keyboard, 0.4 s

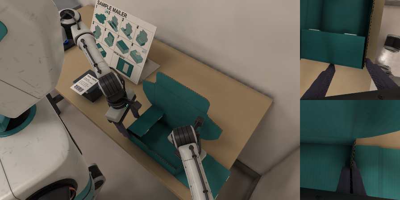R 151 773 338, 21 95 21, 70 0 -72, 2. L -76 724 443, 18 98 4, -41 11 -91, 82. Base. Camera 790, 0 78 62, 100 0 0

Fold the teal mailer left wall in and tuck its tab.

R> x2 L> d2 r7 s2 k4 e4 l17 z2
